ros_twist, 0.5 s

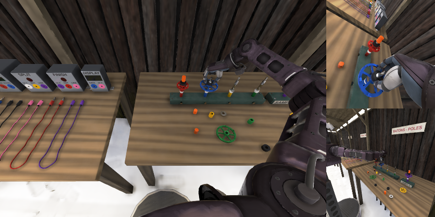R 516 -405 136, 0 0 -100, 74 67 0, 20, tips 10 23 104, 21 57 105, 4 53 105, -8 35 48, -18 35 43. Base. Camera 121 -28 558, 58 -20 -79, -33 -95 0

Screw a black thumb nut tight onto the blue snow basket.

twist: {linear: {x: 0.000, y: -0.001, z: -0.001}, angular: {x: 0.00, y: 0.01, z: -0.99}}
gripper: {position: 0.003}
thumb: {thumb_x: 0.004, thumb_y: -0.009, thumb_z: 0.006}
index: {index_x: 0.001, index_y: 0.003, index_z: 0.001}
middle: {middle_x: 0.001, middle_y: 0.007, middle_z: 0.004}
ring: {ring_x: -0.001, ring_y: 0.002, ring_z: -0.002}
little: {little_x: 0.000, little_y: 0.000, little_z: 0.000}
cmd_vel: {linear: {x: 0.000, y: 0.000}, angular: {z: 0.000}}
